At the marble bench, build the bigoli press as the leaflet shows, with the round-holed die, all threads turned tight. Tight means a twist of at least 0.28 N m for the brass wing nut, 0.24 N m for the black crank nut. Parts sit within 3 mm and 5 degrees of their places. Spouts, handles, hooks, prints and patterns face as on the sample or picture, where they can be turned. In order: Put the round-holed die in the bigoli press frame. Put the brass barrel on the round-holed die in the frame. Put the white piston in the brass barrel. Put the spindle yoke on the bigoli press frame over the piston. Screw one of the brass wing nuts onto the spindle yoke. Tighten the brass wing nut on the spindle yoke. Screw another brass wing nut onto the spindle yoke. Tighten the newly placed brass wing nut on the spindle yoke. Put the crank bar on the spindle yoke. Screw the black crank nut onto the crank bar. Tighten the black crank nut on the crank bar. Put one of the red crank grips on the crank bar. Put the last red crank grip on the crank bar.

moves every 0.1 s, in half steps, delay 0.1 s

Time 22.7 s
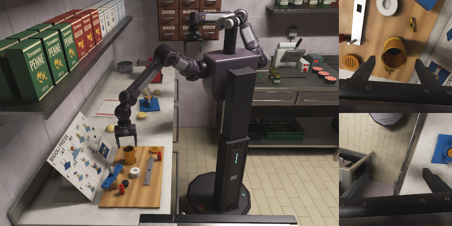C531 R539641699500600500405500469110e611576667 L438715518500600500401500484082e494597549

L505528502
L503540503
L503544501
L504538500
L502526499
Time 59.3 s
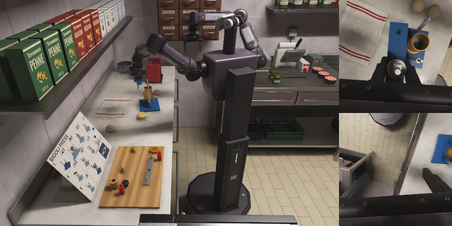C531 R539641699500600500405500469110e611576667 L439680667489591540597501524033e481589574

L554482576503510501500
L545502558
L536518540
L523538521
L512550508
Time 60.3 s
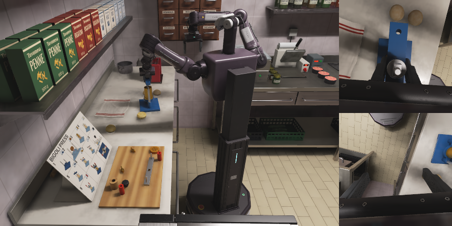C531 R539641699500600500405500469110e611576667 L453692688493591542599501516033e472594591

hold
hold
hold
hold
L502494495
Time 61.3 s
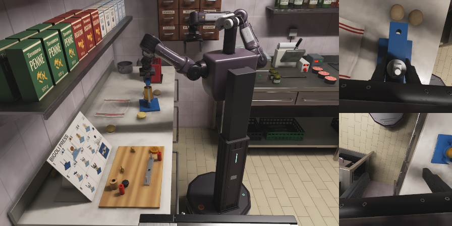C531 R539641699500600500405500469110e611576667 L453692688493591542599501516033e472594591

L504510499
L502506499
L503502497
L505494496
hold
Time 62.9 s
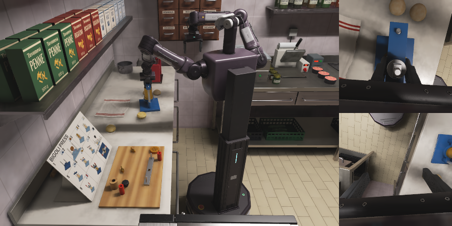C531 R539641699500600500405500469110e611576667 L453701688493591540599500516033e469597595

L504498499500500500513
L504496499
L503494497
hold
hold
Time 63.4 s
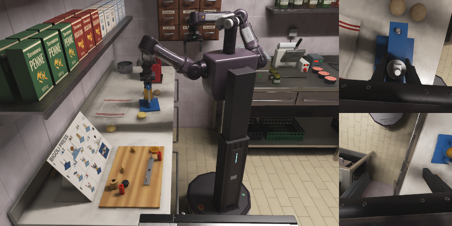C531 R539641699500600500405500469110e611576667 L453701688493591541599500516033e469597596

hold
L503500497500500500500
hold
hold
L503498497
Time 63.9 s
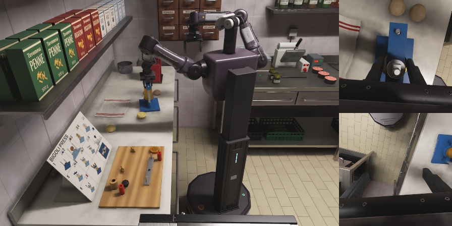C531 R539641699500600500405500469110e611576667 L453701688493591541599500516046e469597595

hold
hold
L505482490
L506462483500500500516
L506442470
L508432459
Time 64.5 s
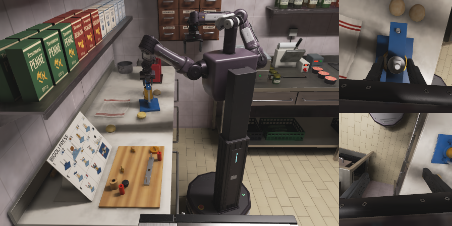C531 R539641700500600500405500469110e611576667 L453697686493591541599500516046e470596592

L506436447500498500500
L502450435498494501500e539476445
L492472422498490501500e540480447
L483492413496486500500e528500438
L474510407495478498500e516516441
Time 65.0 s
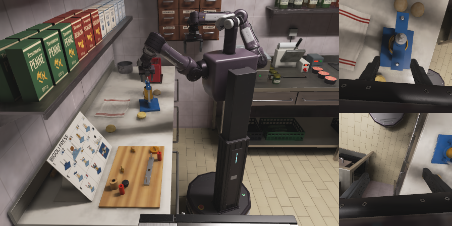C531 R539641699500600500405500469110e611576667 L453683671491591540598501520062e481589575

L467526404495472498500e516516451
L460534404493466498500e512520457
L457536405492460496500e508518469
L457536407492458496500e508508482
L455536408492460496500
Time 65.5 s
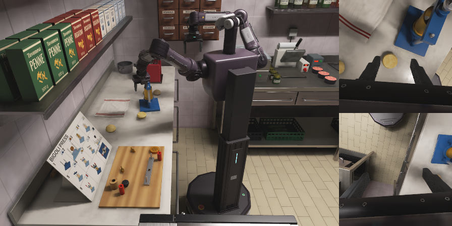C531 R539641699500600500405500469110e611576667 L443691645484593532588499547062e486593561

L455536408492460496500
L453534407494458496500
L454532404493458494500
L456530403493458494500
L458528404495460493500
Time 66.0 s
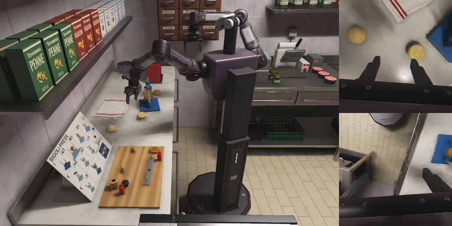C531 R539641699500600500405500469110e611576667 L429701619479596518563499577062e488594558

L460526402496460495500
L465522400496458495500
L467518399495458493500
L471516398497460492500
L475514396497460492500
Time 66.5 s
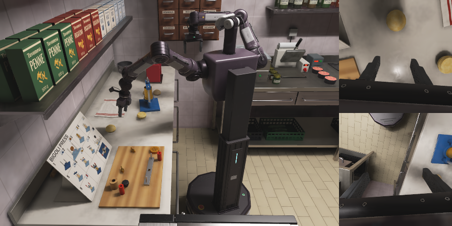C531 R539641699500600500405500469110e611576667 L418708592480598506528500596062e487596557

L480510394499460492500
L486508392499458492500
L492506392500458494500
L497504393500460494500
L503502392502460493500e494524485
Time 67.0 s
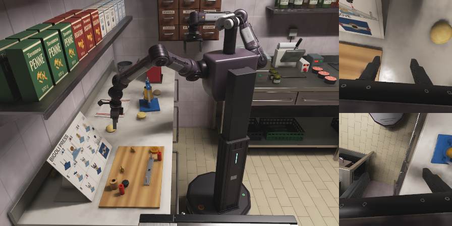C531 R539641699500600500405500469110e611576667 L412712563487599499489500599062e486600555

L509502392502460493500e496528482
L517502391502458493500
L523504395504458492500
L528504398504462494500
L535506400502466495500
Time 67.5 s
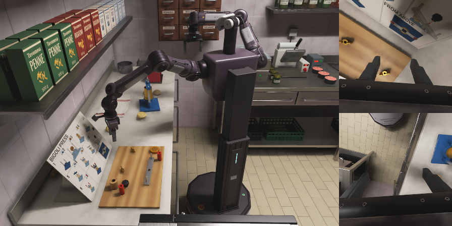C531 R539641699500600500405500469110e611576667 L415713533495600498451499587062e486606550

L542512401502472495500
L545520407503478497500
L545530415502484499500
L544540428500490500500
L534550449
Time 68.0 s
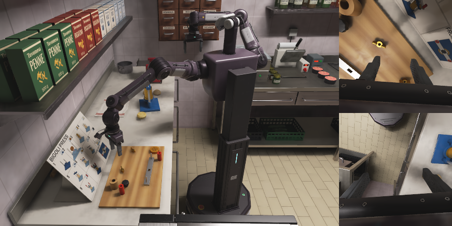C531 R539641699500600500405500469110e611576667 L425718507499600501431499573062e488613545

L524556468500498500500
L513550483
L506538493
L504520500
L504504500498500501500
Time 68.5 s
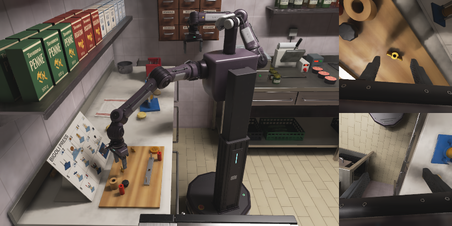C531 R539641699500600500405500469110e611576667 L430732499500600501430499571062e487624541

hold
L504496499
L502498499500502500500
L502504499500514500500
L504512499500526500500
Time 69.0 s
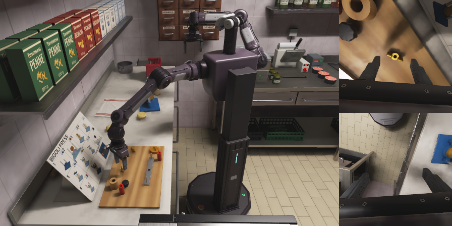C531 R539641699500600500405500469110e611576667 L431732499500600500430500571062e487624541

L506514498500532500500
L504512500500534500500
L506514500500532500500
L506518498500528500500
L502522499500518500500
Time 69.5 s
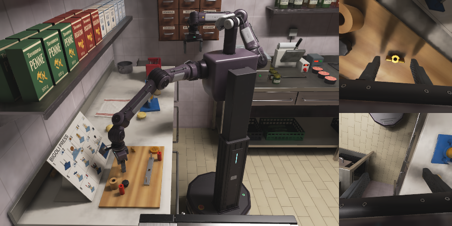C531 R539641699500600500405500469110e611576667 L431737499500600500453500588062e485625542

L502524499
L504514499
L504504499
hold
L503498501498500501460
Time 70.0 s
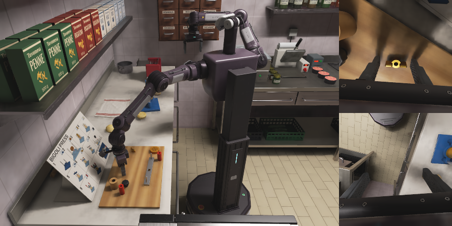C531 R539641699500600500405500469110e611576667 L431741499500600500460500592062e484629543

L503498501500500500460
L504498499500500500460
hold
hold
L504498500501498502460
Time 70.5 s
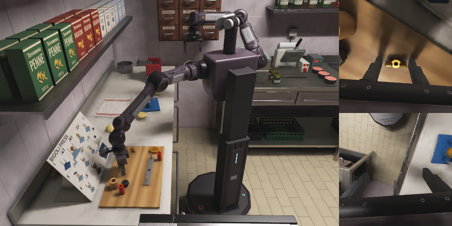C531 R539641699500600500405500469110e611576667 L431741499500600500460500592046e484629543

L504498500500498500490
L504498499500500500490
L502498499500500500490
hold
hold
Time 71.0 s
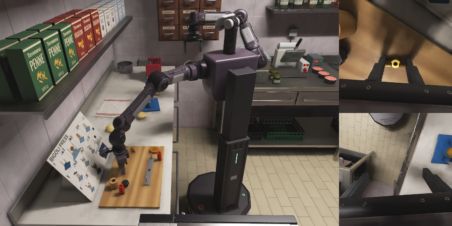C531 R539641699500600500405500469110e611576667 L431741499500600500460500592041e484629543

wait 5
L504498500
hold
hold
hold
L504486500
L505472502
L504462511
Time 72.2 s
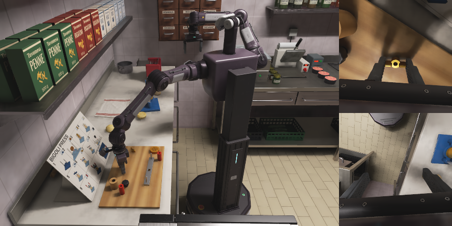C531 R539641699500600500405500469110e611576667 L431740499500600499460501592041e484628543

L505458524
L504460545
L506464562
L505468564e515460505
L504472556
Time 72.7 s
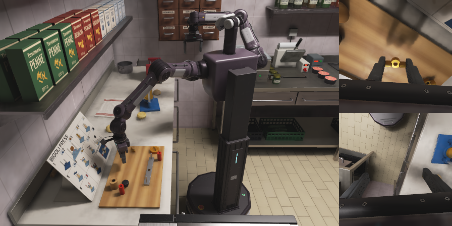C531 R539641699500600500405500469110e611576667 L432730511500600499460501592041e487615544

L505478543
L503484526
L503490514
hold
hold
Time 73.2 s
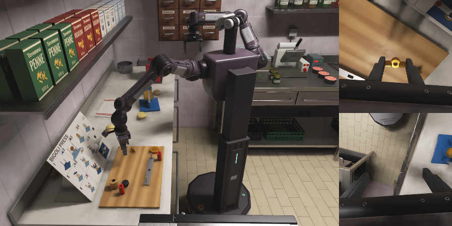C531 R539641699500600500405500469110e611576667 L432725519500600499460501591041e490608545

hold
B502496499
B509486498
B517472495
B522462493
B523460493
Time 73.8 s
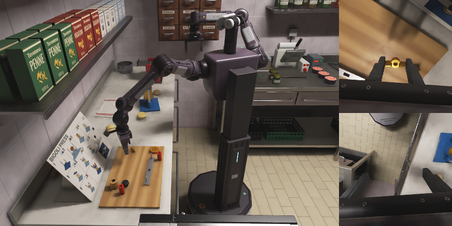C531 R543640703501600501405501469110e616576673 L435727524501600500460500592041e495608551

B520467494
B513479496
hold
hold
hold
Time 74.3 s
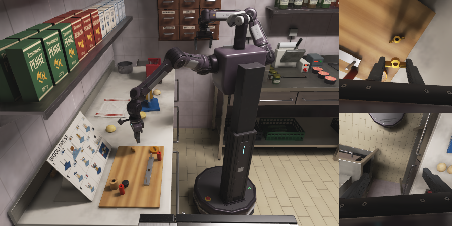C531 R560641721500600499404499471110e628576685 L447724543500600499462501593041e504609566

hold
hold
hold
hold
hold
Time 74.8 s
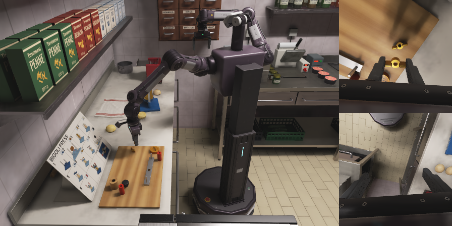C531 R558641718500600500404500471110e629576685 L446725541500600500462500592041e505608565

hold
hold
R504498499 L503490514
L509476535500498500500
L508468557500492500500
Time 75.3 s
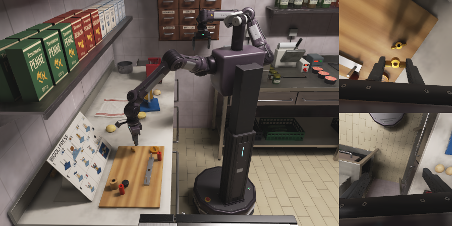C531 R556641717501600500404501471110e628576684 L445725542500600500462500592041e505608565

L504466573500486500500
L496468587500476500500
L488472596500466500500
L485476599500456500500
L486478601502450499500
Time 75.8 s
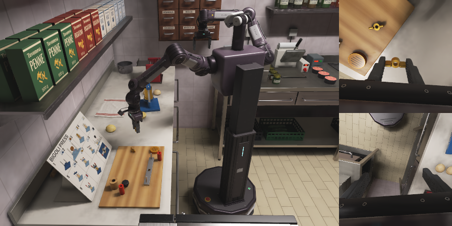C531 R557641718500600500404500471110e628576684 L444717563500600499446501584041e507601567

L485478604502450499500
L482478602500448500500e472524506
L484478602500448500500
L483474600502448499500
R503500497 L487466597502448499500
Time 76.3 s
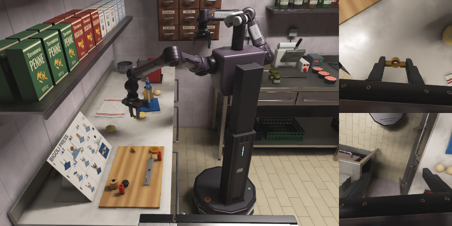C531 R557641718500600500404500471110e628576684 L439711592500600500413501549041e502605569

L490458595500448500500
L496450593500448500500e467508531
L503444589500448500500e475486541
L510440586500448500500e483468547
L518438585502448499500e488462547
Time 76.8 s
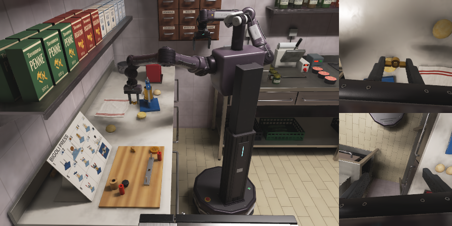C531 R557641718500600500404500471110e628576684 L436699618500600500400500501041e494607576

L524438583502448499500e494458547
L529440583502448499500e500456551
L533444584500448500500e497464550
L538452586500448500500e495472549
L541464589502450499500e495474551
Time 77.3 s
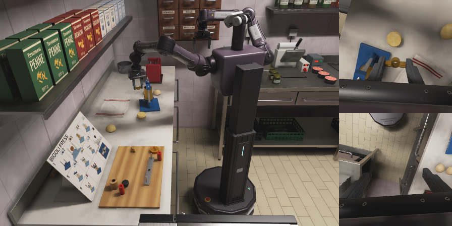C531 R557641718500600500404500471110e628576684 L443683642500600500411500454041e494595589

L542476591502456499500e490482555
L539496584500466500500e480500550
L533514573502474499500e474514544
L524532555502484499500
L517542534503492501500
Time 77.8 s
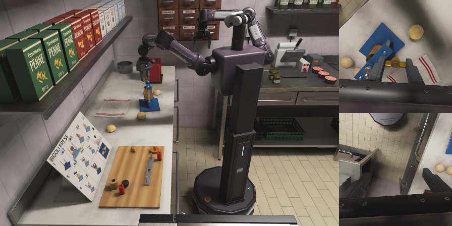C531 R557641719500600500404500471110e628576684 L453680666500600500434500425041e490592602

L511544517
L506536504
L504518499500500500500
hold
L504498499
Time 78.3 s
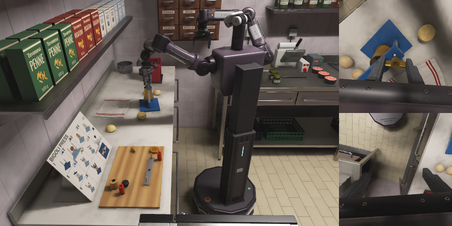C531 R557641718500600500404500471110e628576684 L454690671500600501437501422041e486598605

L503498497
L503498497
L505504496
L509512497498500501500
L508516497
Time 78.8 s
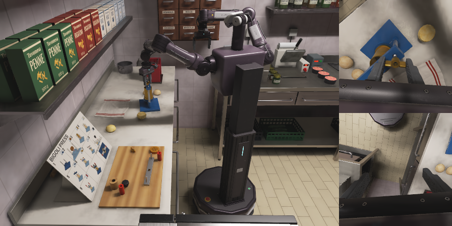C531 R557641718500600500404500471110e628576684 L455690671500600501437501422041e486598605

L506516498
hold
hold
hold
L501498497501542502500
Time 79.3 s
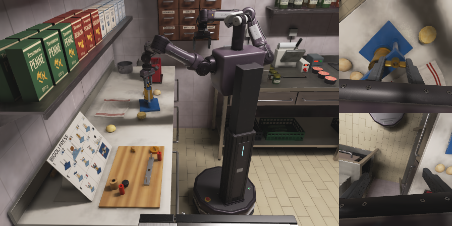C531 R557641718500600500404500471110e628576684 L455694671500600500437500422041e485599605

L501498497501586502500e513474519
L501498497500602500500
L501498497500596500512
L501498497500560500500
hold
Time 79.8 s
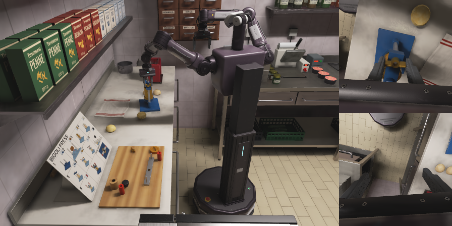C531 R557641718500600500404500471110e628576684 L455694671500600500402500480041e488594608

hold
L504496500
L502496516
L496496529
L484498521
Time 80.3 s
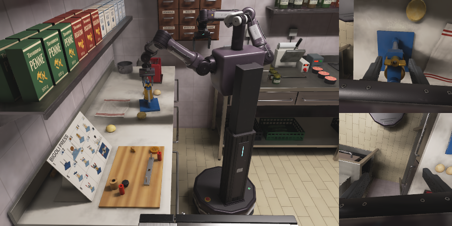C531 R557641718500600500404500471110e628576684 L455694672500600500401500489053e488593610

L477498502
L490498478
L504498460
L509496454e509494471
L502496454
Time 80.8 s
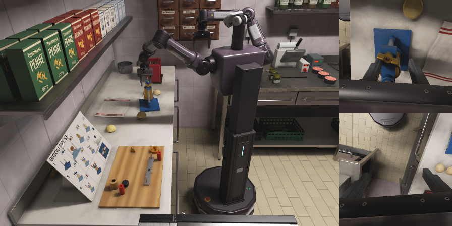C531 R557641719500600500404500471110e628576684 L451694672500600500401500489053e488594610

L486496467
L472498483
L465500498
L464500511
L477500524
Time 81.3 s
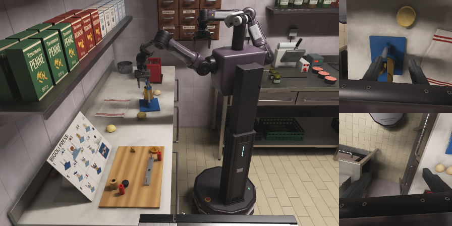C531 R557641718500600500404500471110e628576684 L447693665500600500401500489053e488593608

L492498531
L502498535
L509496535
L523498528
L533498515
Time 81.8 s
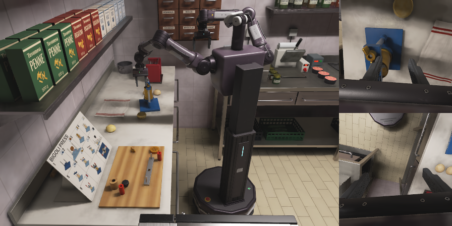C531 R557641718500600500404500471110e628576684 L443694673500600500401500489053e486595616

L540498500
L540498487
L530498472
L516498462e508496476
L506498459
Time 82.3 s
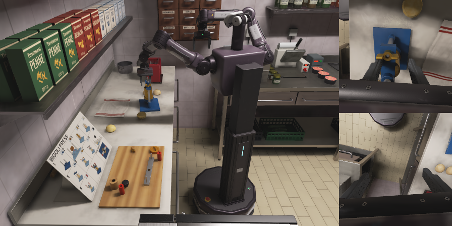C531 R557641718500600500404500471110e628576684 L451694673500600500401500489053e487594611

L498498460500502500500
L484498469
L472498481
L466498495
L466498511
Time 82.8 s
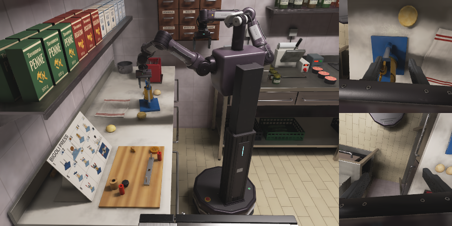C531 R557641718500600500404500471110e628576684 L449694664500600500401500490054e489593606

L477500524
L492500531
L502498535
L507496536
L521496528
